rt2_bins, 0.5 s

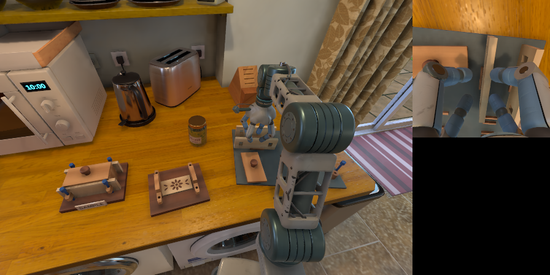R 590 194 104, 0 0 -100, 93 -36 0, 45, tips 0 -32 157, 32 0 157, 0 32 157, -32 0 157. Base. Head 21 45. Camera 16 192 624, 66 25 -71, 36 -93 0

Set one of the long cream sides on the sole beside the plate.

0 139 120 121 128 129 112 184 128 128 128 128 128 128 128 128 128 128 128 128 128 128 128 128 128
